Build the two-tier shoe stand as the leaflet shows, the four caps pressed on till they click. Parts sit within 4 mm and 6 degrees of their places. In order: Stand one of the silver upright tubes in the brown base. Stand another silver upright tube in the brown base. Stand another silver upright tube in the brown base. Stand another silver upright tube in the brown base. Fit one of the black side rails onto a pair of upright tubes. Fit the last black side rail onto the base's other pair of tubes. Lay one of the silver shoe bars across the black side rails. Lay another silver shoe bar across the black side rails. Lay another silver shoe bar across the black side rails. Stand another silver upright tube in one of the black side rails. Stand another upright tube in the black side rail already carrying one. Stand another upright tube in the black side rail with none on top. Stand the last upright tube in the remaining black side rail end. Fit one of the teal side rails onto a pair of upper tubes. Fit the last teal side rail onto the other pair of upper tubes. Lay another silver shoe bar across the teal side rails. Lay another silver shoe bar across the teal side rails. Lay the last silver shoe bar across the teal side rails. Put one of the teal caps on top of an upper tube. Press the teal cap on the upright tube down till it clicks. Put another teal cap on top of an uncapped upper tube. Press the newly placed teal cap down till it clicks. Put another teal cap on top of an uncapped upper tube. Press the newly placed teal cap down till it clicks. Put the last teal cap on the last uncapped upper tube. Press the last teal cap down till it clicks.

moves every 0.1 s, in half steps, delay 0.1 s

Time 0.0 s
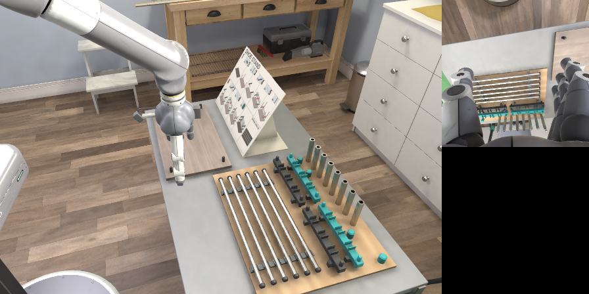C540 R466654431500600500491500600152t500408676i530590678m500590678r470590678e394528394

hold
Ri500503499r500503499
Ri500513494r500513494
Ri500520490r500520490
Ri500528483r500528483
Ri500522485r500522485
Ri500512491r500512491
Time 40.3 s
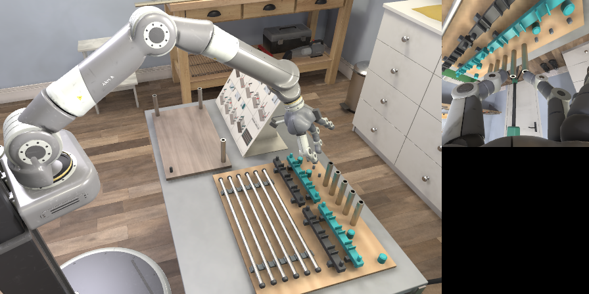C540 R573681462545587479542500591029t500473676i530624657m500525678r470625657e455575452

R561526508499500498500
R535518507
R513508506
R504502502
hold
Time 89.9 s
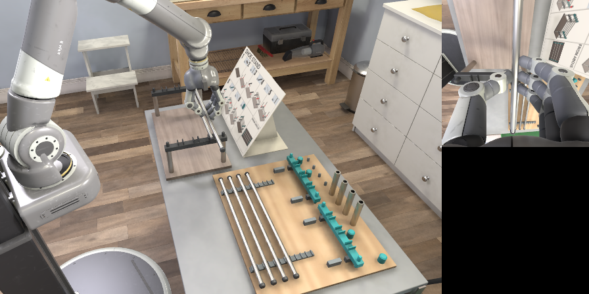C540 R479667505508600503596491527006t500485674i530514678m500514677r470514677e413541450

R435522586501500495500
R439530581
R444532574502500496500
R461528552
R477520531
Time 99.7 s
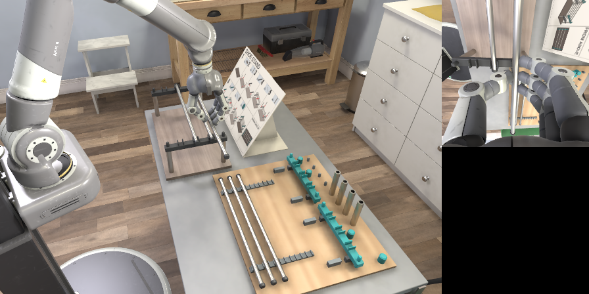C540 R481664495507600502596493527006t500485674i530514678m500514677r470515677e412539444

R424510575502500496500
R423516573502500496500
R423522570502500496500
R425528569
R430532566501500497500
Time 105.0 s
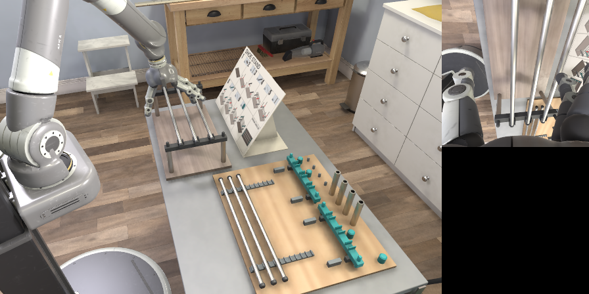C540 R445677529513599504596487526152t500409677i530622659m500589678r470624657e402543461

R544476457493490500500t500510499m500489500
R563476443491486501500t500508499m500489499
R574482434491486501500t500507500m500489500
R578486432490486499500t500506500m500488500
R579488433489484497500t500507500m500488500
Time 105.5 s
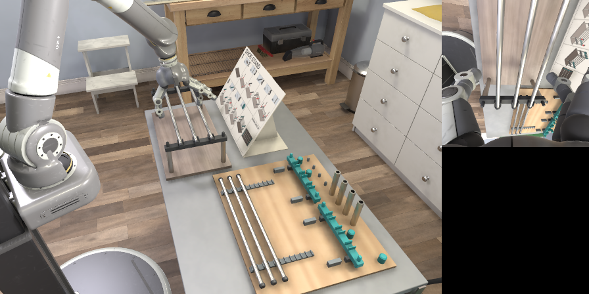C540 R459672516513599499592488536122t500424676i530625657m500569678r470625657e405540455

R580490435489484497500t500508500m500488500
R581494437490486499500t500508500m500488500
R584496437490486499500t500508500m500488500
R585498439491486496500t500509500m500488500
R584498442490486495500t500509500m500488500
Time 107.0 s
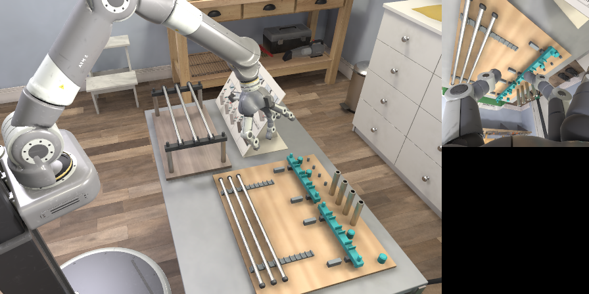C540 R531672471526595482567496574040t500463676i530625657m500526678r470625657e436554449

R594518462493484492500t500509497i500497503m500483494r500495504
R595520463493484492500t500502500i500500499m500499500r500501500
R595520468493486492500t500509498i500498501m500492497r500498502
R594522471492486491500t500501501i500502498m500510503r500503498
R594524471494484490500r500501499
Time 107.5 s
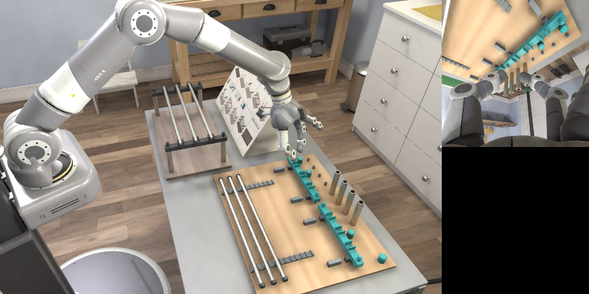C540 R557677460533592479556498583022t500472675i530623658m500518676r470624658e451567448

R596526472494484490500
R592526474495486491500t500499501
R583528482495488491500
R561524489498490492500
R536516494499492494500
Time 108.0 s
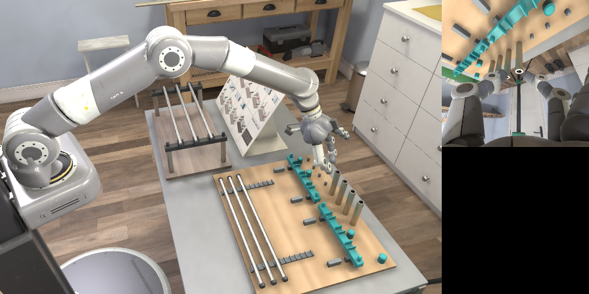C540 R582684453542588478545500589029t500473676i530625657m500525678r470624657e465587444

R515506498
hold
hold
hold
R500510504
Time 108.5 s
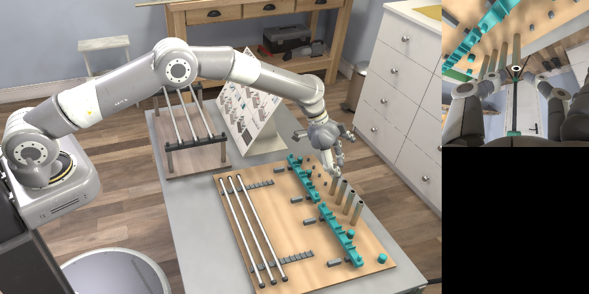C540 R587687452545587479542500591029t500473676i530625657m500525678r470624657e467591443

R499520505
R499530503
R500530500499500498500t500504500m500496500
R500524500t500510500m500495500
R499518503t500505500
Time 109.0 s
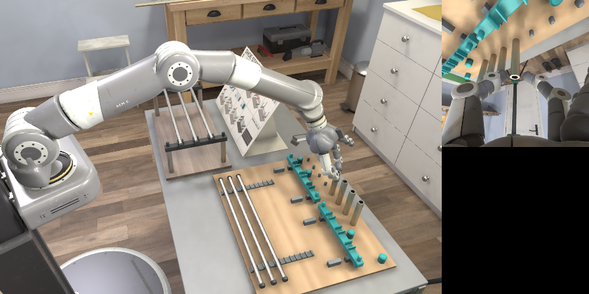C540 R587692453545587479542500591028t500473676i530625657m500524678r470624657e468594444

Rt500505500m500495500
R500502500t500504500m500495500
Rt500501500m500499500
R500498500t500504498i500498502m500494497r500498502
R500488500t500509496i500493506m500486494r500493506
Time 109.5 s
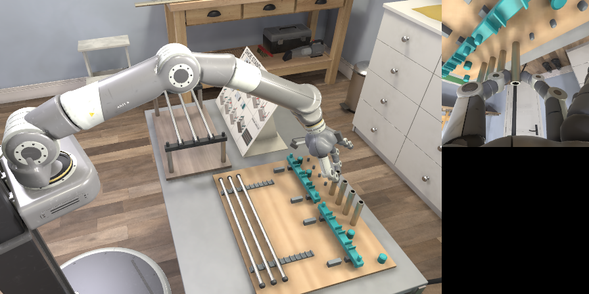C540 R587695453546586479542500591016t500480676i530625657m500519679r470624657e468596445

R500474500t500512495i500493506m500481492
R500460500i500492506m500483493r500492506
R497452499t500511496i500492506m500482493r500492506
R486434504500498500500i500492506r500492506
R469418510500496500500i500492505r500492505
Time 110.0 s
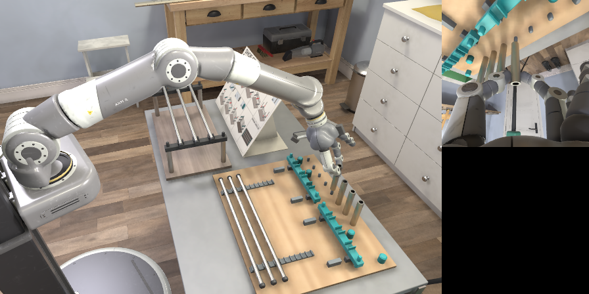C540 R587687453546586479542500591013t500481675i530615664m500518677r470615664e466591444

R445418522500496500500i500492505r500492505
R427430530501496502500i500492505r500492505e443408499
R415444538499494503500i500492505r500492505
R410454541499494503500i500492505r500492505
R407464547499496503500
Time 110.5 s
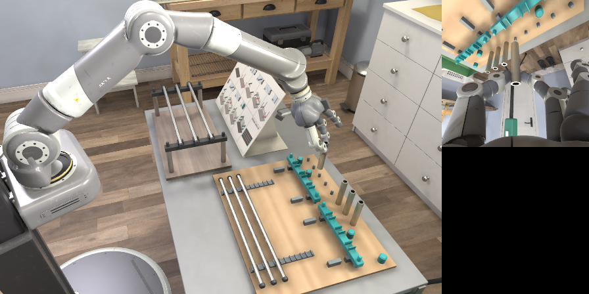C540 R572667459547586482537499593013t500481675i530603672m500518677r470603672e453568444

R408468553500496500500
R409472558500496500500
R409476562499494503500i500500499r500500499
R414478566499494503500
R418480569499496503500
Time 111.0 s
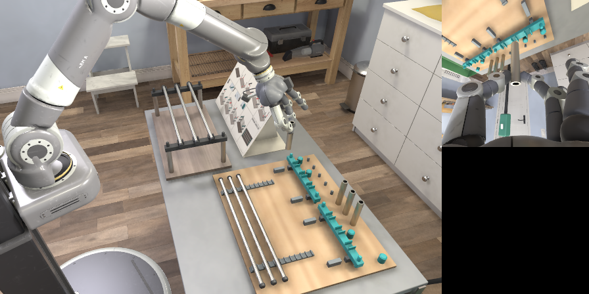C540 R546658474548586484532499595013t500481675i530598676m500518677r470598676e434552448

R421482574499496503500i500497501r500497501
R424484579498496501500
R428484581500494500500
R432486584500494500500
R435488586499494503500
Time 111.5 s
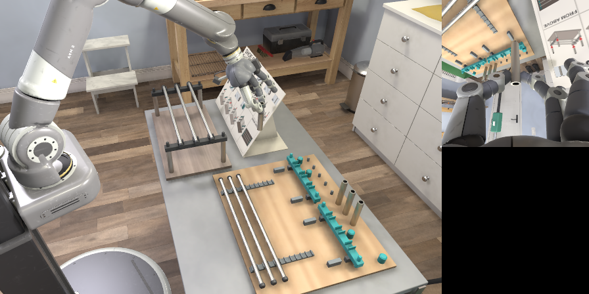C540 R525653494549586487527499596013t500481675i530595676m500518677r470595676e421546453

R437488590499496503500
R438490591500496500500
R438490591500494500500
R441492592500494500500
R444494593500494500500
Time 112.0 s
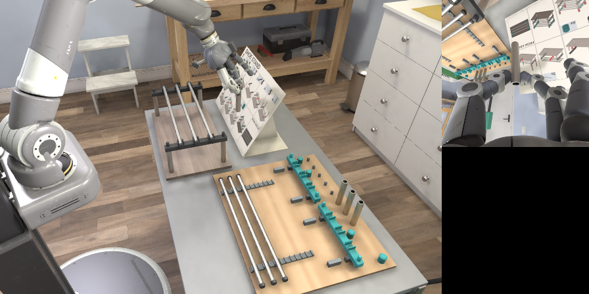C540 R507650518549587489522500597013t500481675i530595676m500518677r470595676e414546460

R445496594500494500500
R446498596501494502500
R446500596501494502500
R448500595500494500500
R448502595502494499500
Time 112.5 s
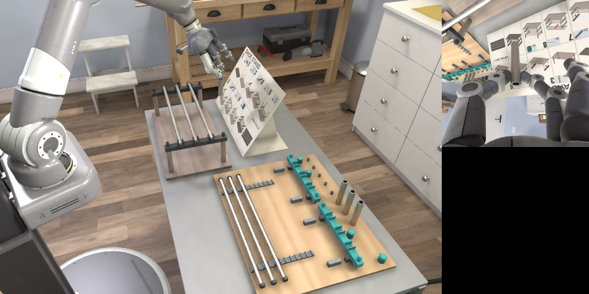C540 R491649544549587491517500599013t500481675i530595676m500518677r470595676e410552471

R448504595502494499500
R449506597500494500500
R449508597500494500500
R451510593500494500500
R457510583502494499500
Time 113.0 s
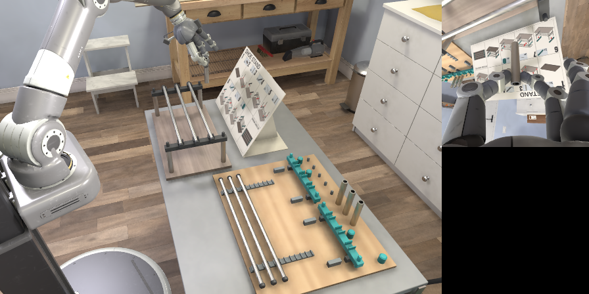C540 R476651571549587494512500599013t500481675i530595676m500518677r470595676e407565486

R468512559
R480510536502496499500
R493506516
hold
hold
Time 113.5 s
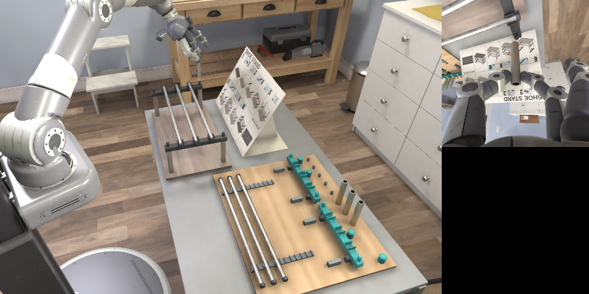C540 R468653585550587496509500600013t500481675i530595676m500518677r470595676e404576495

hold
hold
R499506498504500500500
R499512498507500500500
R500518496506500499500
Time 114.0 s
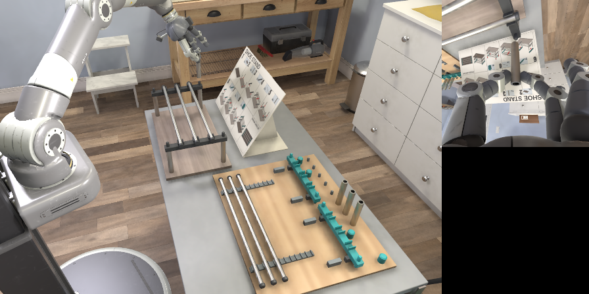C540 R468654585550587497508498600013t500481675i530595676m500518677r470595676e404575495

R501524497
R500528500500500500500
R500530500
R500524500
R500516500
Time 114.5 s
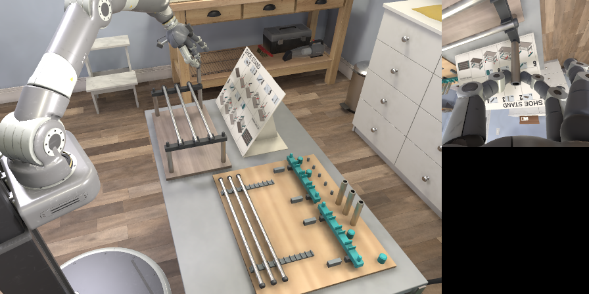C540 R468661585550586499509496600013t500481675i530595676m500517677r470595676e404575495

R500508500
hold
hold
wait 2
Rt500505498m500491497
R499496498t500500499m500499500
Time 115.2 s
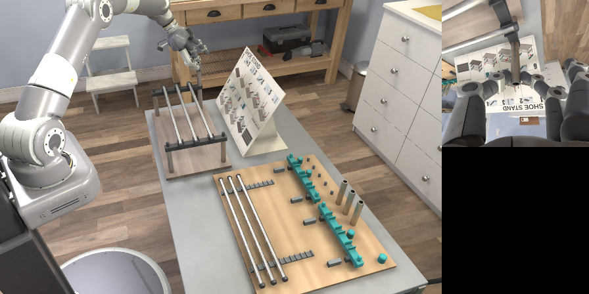C540 R468663585550586499508496600013t500481675i530595676m500517677r470595676e404576495

Rt500498500m500501500
R500498500t500497500m500503500
Rt500497500m500503499
Rt500496500m500504500
R502490499t500496500i500512494r500512494
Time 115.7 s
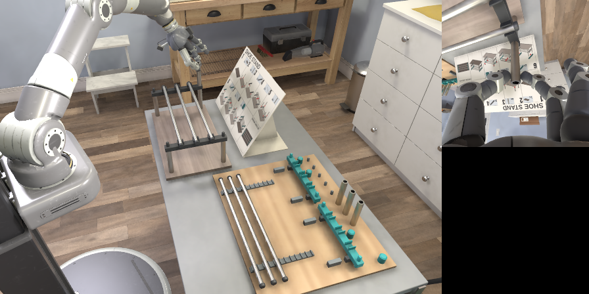C540 R468663585550586499508496600019t500478675i530595676m500520678r470595676e404576495

R502480499t500496501i500520489m500503501r500520489
R500468500i500520488r500520488
R502460496i500516489m500502500r500516489
R517448482500502500500i500512491r500512491
R535438465500504500500t500499500i500508493r500508493
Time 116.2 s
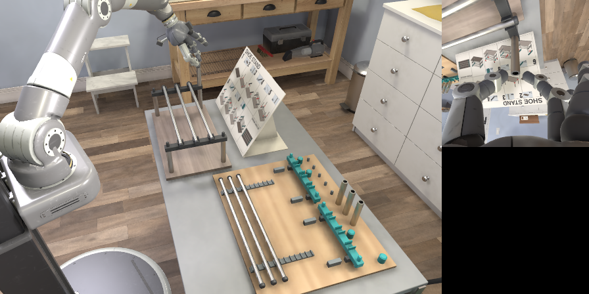C540 R469657585550586499508496600027t500474676i530616664m500524678r470615664e404574494

R554444446498506501500r500505496
R567454433498506501500i500502498
R576466428500506500500r500504496
R576474425500506500500r500502498
R575482424498506501500
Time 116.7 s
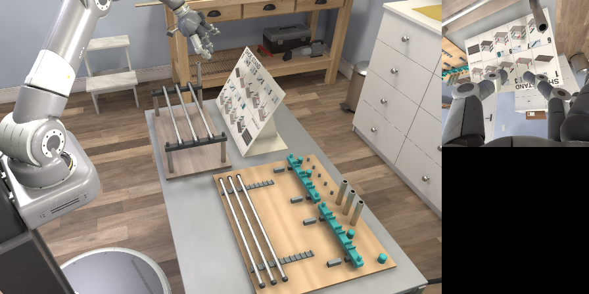C540 R484643570550586497513496599028t500473676i530624657m500525678r470624658e409564484

R577486423498506501500r500503497
R579488422500506500500e534480460
R577492423500506500500
R577498423498504501500
R577502423498504501500
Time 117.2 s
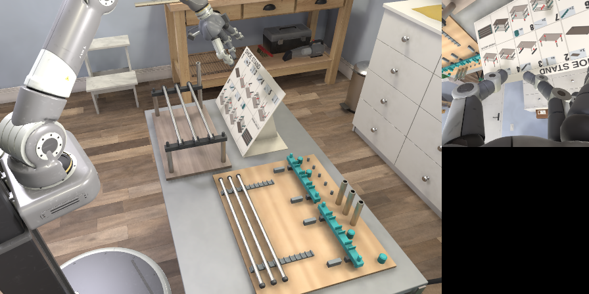C540 R506639549549587494518496598028t500473676i530624657m500525678r470622659e417557473

R577504423499506498500
R576506421499506498500
R574510422500506500500
R575514419500506500500
R575516419500506500500
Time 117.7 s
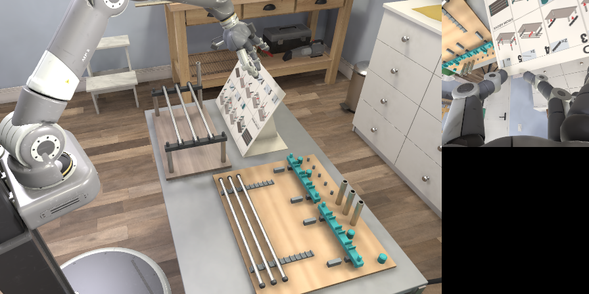C540 R527641528549587491523497597028t500473676i530624657m500525678r470622659e426556466

R573518420500506500500
R572520421
R569524421500504500500
R568528419497506499500
R567530417497506499500
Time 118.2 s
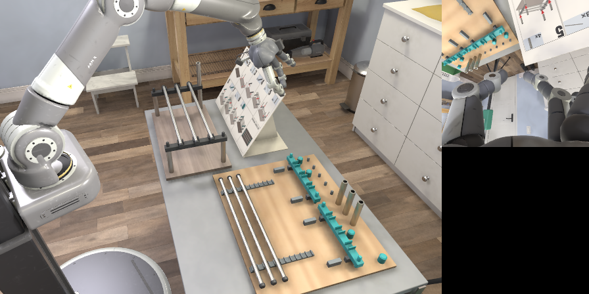C540 R547646506548587488528498596028t500473676i530624657m500525678r470622659e436560459

R565532418500504500500
R564534417502506499500
R562538418500506500500
R558540418500504500500
R555542417499504498500
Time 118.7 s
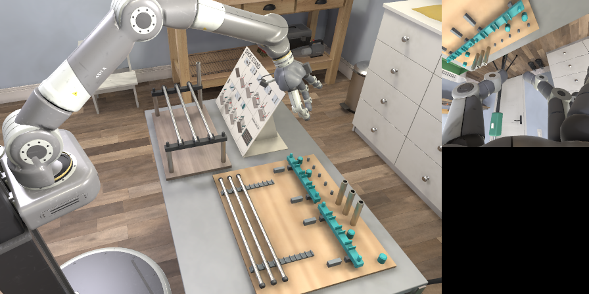C540 R565656483547587485533499594028t500473676i530624657m500525678r470622659e448567453

R551544415499506498500
R551548418500506500500
R551552418500504500500
R548556417499504498500
R544558422499506498500
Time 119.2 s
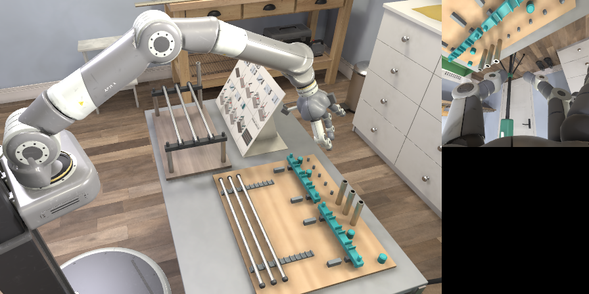C540 R580669461546587482538500593028t500473676i530624657m500525678r470622659e459577444

R538560428
R533560435500504500500
R522550456
R509534480499502498500
R501516495
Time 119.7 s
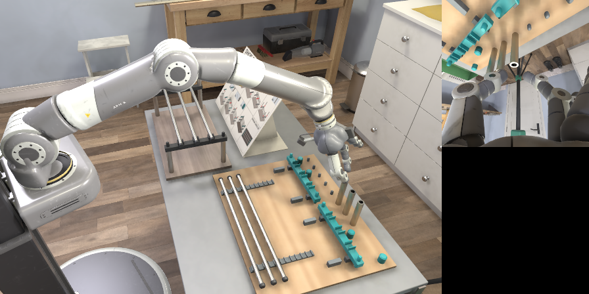C540 R590685442544587480542500591028t500473676i530624657m500525678r470622659e468591437

hold
hold
hold
R499508503
R498518504
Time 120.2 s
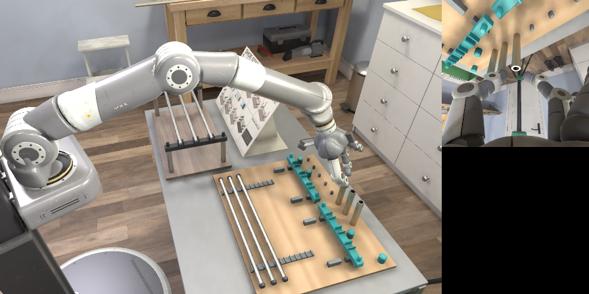C540 R590687442545587479542500591028t500473676i530624657m500525678r470622659e469592437

R498530504
R498532501t500504500m500496500r500502498
R500524500t500505500m500490500
R500516500t500505500m500495500
R500508500t500505500m500495500
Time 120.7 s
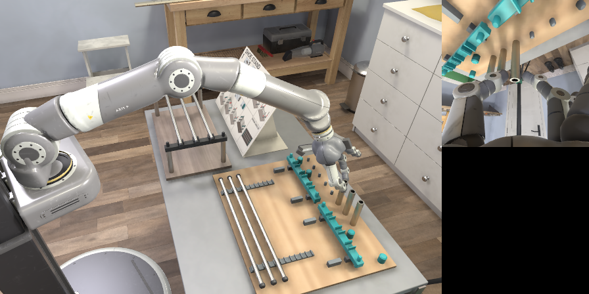C540 R590694442545587479542500591023t500476676i530624657m500522678r470622660e470595438

Rt500505500m500497500
Rt500502499m500496499
Rt500506498i500495504m500489496r500500499
R500498500t500510495i500493506m500482492r500496503
R500488500t500511495i500492506m500481492r500493506
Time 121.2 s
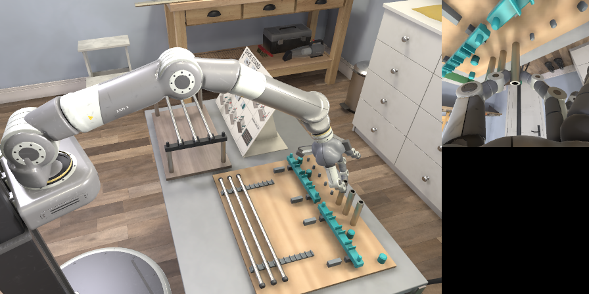C540 R590695442545587479542500591015t500479676i530624658m500518678r470621661e470596438

R500474500t500512495i500492506m500481492r500494505
R500462500t500511496i500492506r500495503
R496452500i500492505r500496503
R477440512i500492505r500498502
R452434525i500492505
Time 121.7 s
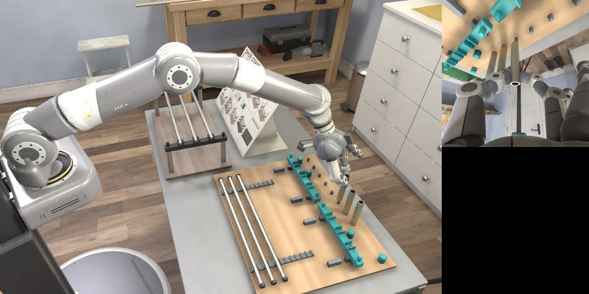C540 R590687442545587479542500591013t500480675i530611667m500516677r470608671e468591438

R429438536i500492505
R415450545i500492505r500498501e441412519
R410460548i500491504r500496502
R407464552
R407470554i500495502r500496502
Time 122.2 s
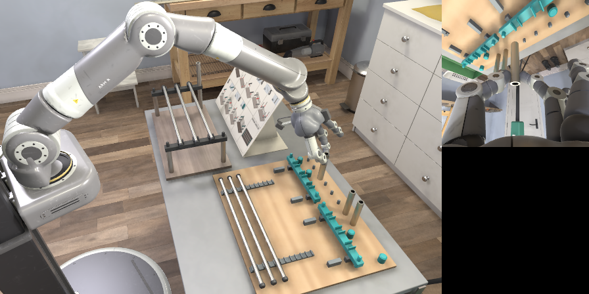C540 R571672452546586480542499591013t500480675i530599674m500516677r470606671e454568442

R408472556r500495502
R408474556
R409476558r500495502
R409478562r500494502
R410478564
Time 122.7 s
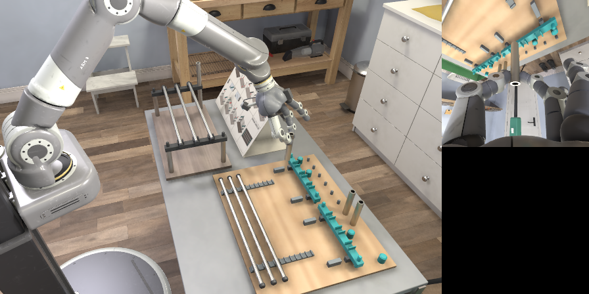C540 R545664467546586480542499591013t500480675i530594676m500516677r470599674e435553449

R410480564
R411482566
R414482566
R415482568
R416484570
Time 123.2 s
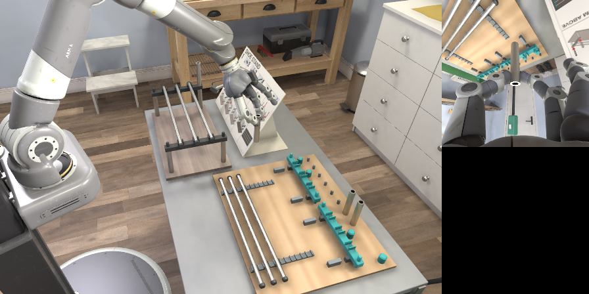C540 R520659484546587479542500591012t500480675i530594676m500516677r470594676e419545453

R416486570
R417486572
R415488573
R415488573
R418488573
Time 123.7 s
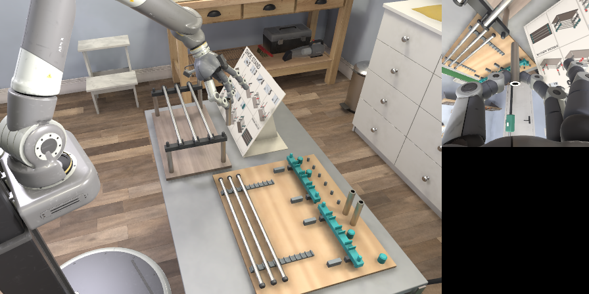C540 R497655503546587479542500591012t500480675i530594676m500516677r470594676e408542456

R418490573
R418492573
R418492573
R419492575
R419494575
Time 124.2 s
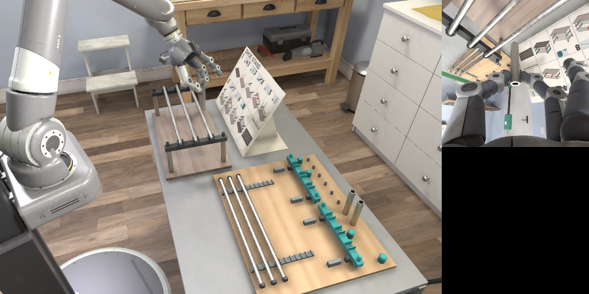C540 R474652523545587479542500591012t500480675i530594676m500516677r470594676e400543463

R419496575
R419498575
R419498575
R419500575
R421500574
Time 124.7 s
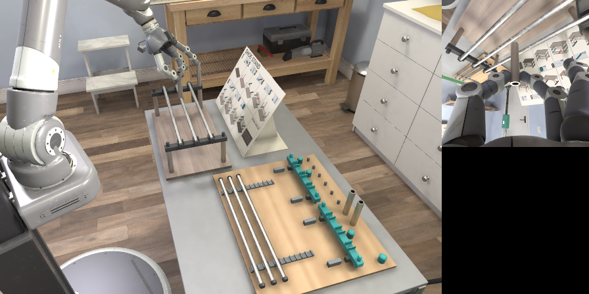C540 R451651544545587479542500591012t500480675i530594676m500516677r470594676e394549473

R420502577
R422504576
R423506573
R430508566
R449508547
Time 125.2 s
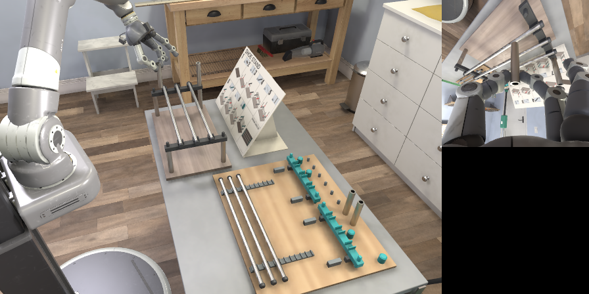C540 R429651564545587479542500591012t500480675i530594676m500516677r470594676e386560486

R470508528
R488504512
hold
R500500500
hold
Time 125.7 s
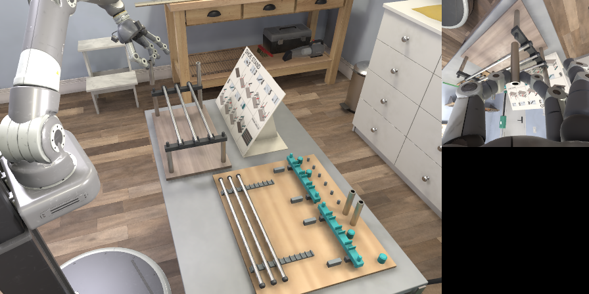C540 R421653572545587479542500591012t500480675i530594676m500516677r470594676e383566491

R500500500503500501500
R497506499504500500500
R497512499507500496500
R497520499
R500524500
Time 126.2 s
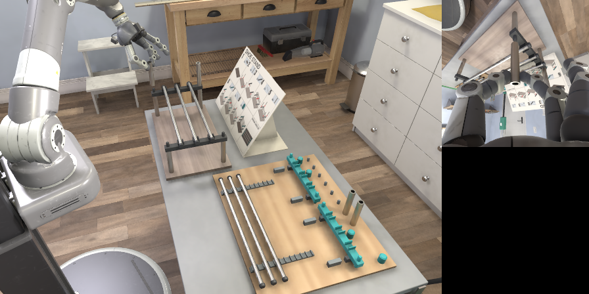C540 R420655572547587482542496591012t500480675i530594676m500516677r470594676e383565490

R500530500
R500530500
R500524500
R502516499
R502508499
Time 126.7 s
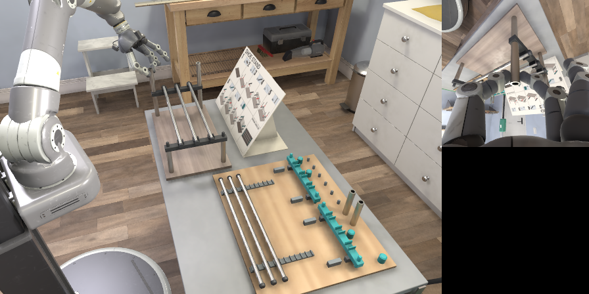C540 R420662572547587482542496591012t500480675i530594676m500516677r470594676e383567492

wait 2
Rt500508497m500485494
R500498500t500503499m500495498
Rt500499500m500501500
Rt500498500m500502500
Rt500497500m500503500
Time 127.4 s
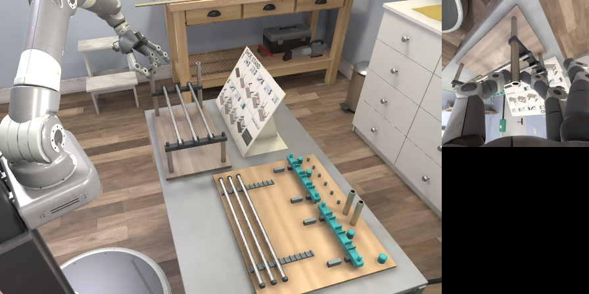C540 R420663572547587482542496591015t500479675i530594676m500518678r470594676e383567492

Rt500496500m500503500
Rt500495500i500514493m500505500r500513493
R499498498i500517491r500522488
R499490498i500517490
R500478500i500516489m500502500r500513492
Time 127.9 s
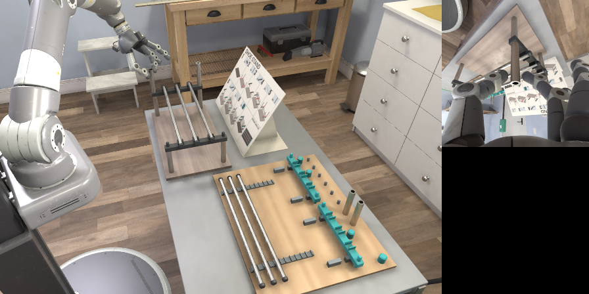C540 R420663572547587482542496591026t500474675i530607670m500523678r470609668e383567492

R502468499i500514490r500511492
R506462494i500511492r500509493
R521458480t500499501
R541460459i500502498r500502498
R561476439r500502498
